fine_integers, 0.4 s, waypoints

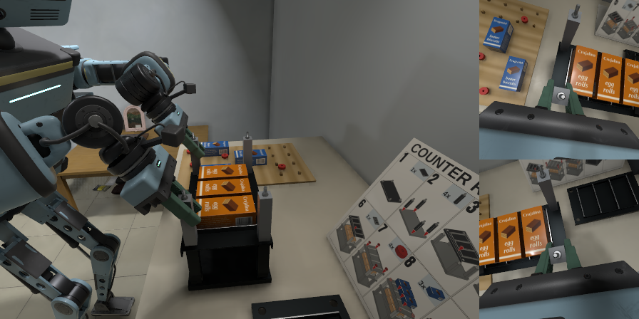R 629 -290 1015, 56 10 -82, 17 -99 0, 21. L 588 -50 1013, 56 10 -82, 18 -98 0, 22. Base. Camera 742 -624 1307, -8 87 -48, 100 8 -2
62851,-28952,101452,-29403,-2524,-9195,2149,58762,-5044,101333,-29395,-2586,-9101,2150,0,0,0

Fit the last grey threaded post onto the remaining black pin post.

62912,-29009,100659,-29394,-2520,-9204,0,58766,-5039,100579,-29402,-2590,-9102,19,8,10,1
